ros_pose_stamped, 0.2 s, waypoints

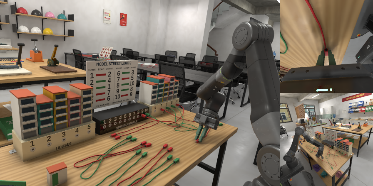R 419 -190 18, 2 50 -87, -100 4 0, 12. Base. Camera 49 663 466, 66 -71 -26, -71 -70 8
pose: {position: {x: 0.4194, y: -0.1897, z: 0.0175}, orientation: {x: -0.668, y: 0.698, z: 0.180, w: 0.185}}
gripper: {position: 0.0118}
base: {forward: 0.0000, left: 0.0000, turn_left: 0.000}

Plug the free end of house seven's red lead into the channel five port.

pose: {position: {x: 0.4211, y: -0.1891, z: 0.0390}, orientation: {x: -0.661, y: 0.705, z: 0.176, w: 0.190}}
gripper: {position: 0.0000}
